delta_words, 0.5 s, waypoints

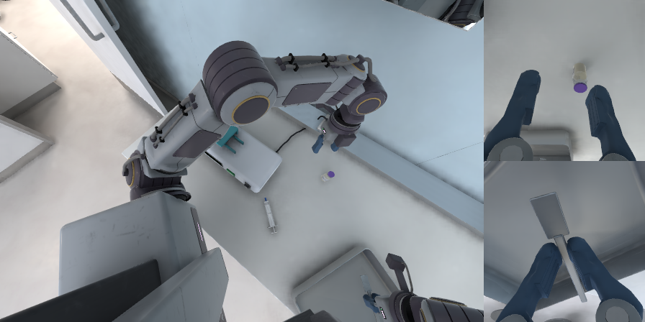R 319 490 -172, 1 99 -16, 99 0 11, 6. L 248 435 214, 2 99 -16, 99 0 11, 42. Base. Camera 569, 0 93 36, 100 0 0

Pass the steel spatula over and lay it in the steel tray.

R right 13 down 14 near 27 cw 40 close 6 L right 0 B500500500
